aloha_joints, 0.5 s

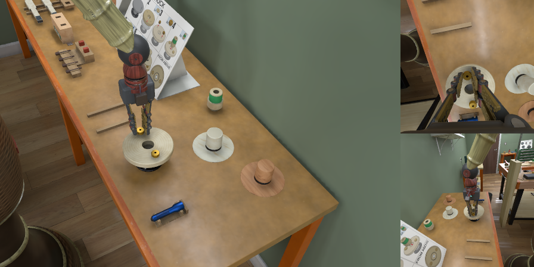R joints 19 20 37 91 -1 31 81, 545 -176 947, 0 -1 -100, 99 -16 0, 22. Torso joints 333. Camera 208 -961 1790, 41 57 -71, 84 -54 5
[0.330, 0.355, 0.649, 1.592, -0.011, 0.541, 1.409, 0.17, 0.333]

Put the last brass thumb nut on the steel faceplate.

[0.330, 0.354, 0.651, 1.585, -0.015, 0.548, 2.454, 0.09, 0.333]
